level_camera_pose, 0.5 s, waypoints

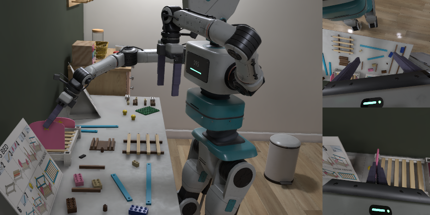R -456 593 1393, -55 81 -21, -8 20 98, 5. L 44 354 1245, 0 100 0, 37 0 -93, 128. Base. Camera 772, 2 33 94, 100 -6 0
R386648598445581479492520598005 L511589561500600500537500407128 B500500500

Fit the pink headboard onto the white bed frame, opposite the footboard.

R385650598445581479492521598000
